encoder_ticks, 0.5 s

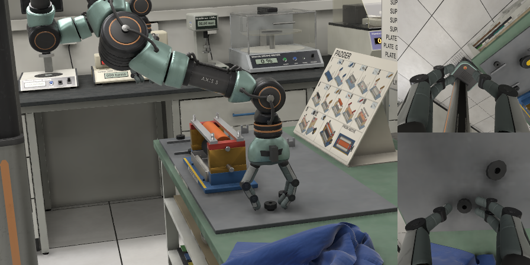R joints 7 33 59 35 -71 -8, 405 -516 850, 0 0 -100, 99 -16 0, 42, tips 0 -30 145, 12 29 146, -12 28 146. L joints -5 27 115 28 -107 137, 380 333 1017, 0 0 -100, 59 -81 0, 32, tips 0 25 146, 12 -24 147, -12 -24 147. Torso joints 924. Base. Camera -188 -1747 1332, 33 92 -23, 94 -35 -5
2127,2426,2719,2447,1239,1953,42,0,-30,145,12,29,146,-12,28,146,1986,2351,3360,2364,830,3612,32,0,25,146,12,-24,147,-12,-24,147,924,0,0,2048

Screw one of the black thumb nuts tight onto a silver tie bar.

2128,2422,2716,2442,1243,1953,42,0,-30,145,12,29,146,-12,29,146,1986,2351,3359,2364,830,3612,32,0,25,146,12,-25,147,-12,-24,147,924,0,0,2048
